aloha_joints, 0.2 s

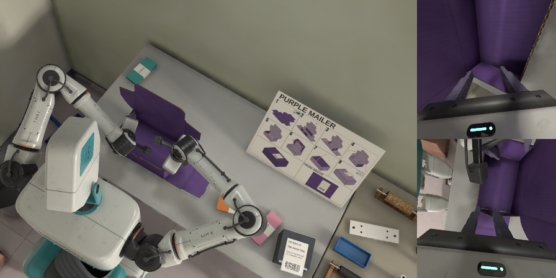R joints 125 45 -112 122 115 -65 -20, 373 -105 103, 7 27 -96, 100 0 7, 39. L joints 117 13 -113 122 -101 91 28, 430 106 61, 52 33 -78, -81 -10 -58, 81. Torso joints 216. Base. Camera -180 -405 1686, 40 13 -91, 49 -87 9
[2.044, 0.219, -1.971, 2.124, -1.767, 1.587, 0.490, 0.64, 2.188, 0.789, -1.954, 2.135, 2.005, -1.141, -0.354, 0.30, 0.216, 0.000, 0.000, 0.000]

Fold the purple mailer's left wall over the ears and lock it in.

[1.993, 0.263, -1.985, 2.081, -1.745, 1.511, 0.399, 0.62, 2.128, 0.877, -1.950, 2.189, 2.034, -1.065, -0.398, 0.30, 0.215, 0.000, 0.000, 0.000]
